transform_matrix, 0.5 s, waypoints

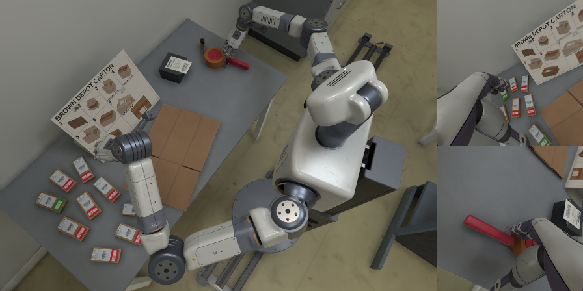R 512 -590 96, 8 -38 -92, 24 91 -35, 96, tips 15 -12 123, 21 106 124, 4 106 125, -13 107 122, -28 104 102. L 591 239 416, 0 0 -100, -100 0 0, 96, tips 15 12 123, 21 -106 124, 4 -106 125, -13 -107 122, -28 -104 102. Base. Camera 212 418 1227, 13 -37 -92, -92 -40 3
right matrix: -0.969 0.235 0.080 0.512 0.189 0.907 -0.376 -0.590 -0.161 -0.350 -0.923 0.096; gripper: 0.096; thumb: 0.015 -0.012 0.123; index: 0.021 0.106 0.124; middle: 0.004 0.106 0.125; ring: -0.013 0.107 0.122; little: -0.028 0.104 0.102
left matrix: 0.000 -1.000 0.000 0.591 -1.000 0.000 0.000 0.239 0.000 0.000 -1.000 0.416; gripper: 0.096; thumb: 0.015 0.012 0.123; index: 0.021 -0.106 0.124; middle: 0.004 -0.106 0.125; ring: -0.013 -0.107 0.122; little: -0.028 -0.104 0.102
base: 0.000 0.000 0.000

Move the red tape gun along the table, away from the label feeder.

right matrix: -0.998 0.037 0.054 0.471 0.037 0.999 -0.005 -0.556 -0.054 -0.003 -0.999 0.131
